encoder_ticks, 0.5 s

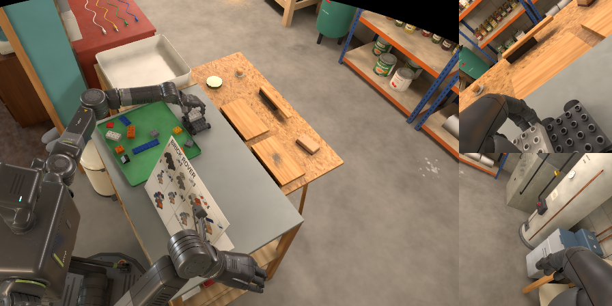R joints 128 20 -81 50 -97 94 -151, 601 -175 446, 0 0 -100, 100 0 0, 96, tips 15 -12 123, 21 106 124, 4 106 125, -13 107 122, -28 104 102. L joints 73 84 -73 68 79 -48 19, 467 691 50, 2 0 -100, -86 -51 -2, 57, tips 15 -13 124, 23 -84 125, 6 -84 125, -11 -42 56, -22 -42 51. Torso joints 248. Base. Camera 531 -422 1298, 6 58 -81, 100 -3 6
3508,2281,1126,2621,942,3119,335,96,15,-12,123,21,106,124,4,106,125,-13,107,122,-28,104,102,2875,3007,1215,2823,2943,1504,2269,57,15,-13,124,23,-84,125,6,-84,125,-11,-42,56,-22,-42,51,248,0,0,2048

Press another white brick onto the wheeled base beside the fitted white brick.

3510,2280,1127,2619,942,3120,334,96,15,-12,123,21,106,124,4,106,125,-13,107,122,-28,104,102,2880,3009,1221,2828,2938,1480,2267,42,20,-59,109,22,-58,121,5,-60,119,-11,-43,56,-22,-42,51,247,0,0,2048
